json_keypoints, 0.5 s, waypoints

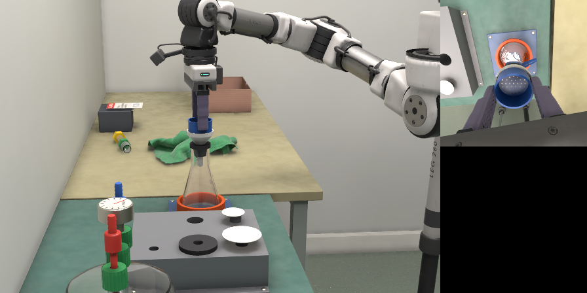R 666 -188 990, 0 0 -100, 0 -100 0, 50. Camera 899 1054 1310, -21 -94 -29, -98 22 0
{"arm": {"points": [666.4, -187.9, 1110.1, 665.9, -153.1, 990.1, 665.9, -222.8, 990.1]}}

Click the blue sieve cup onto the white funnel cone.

{"arm": {"points": [667.1, -188.4, 1084.1, 666.6, -158.6, 964.1, 666.6, -218.5, 964.2]}}
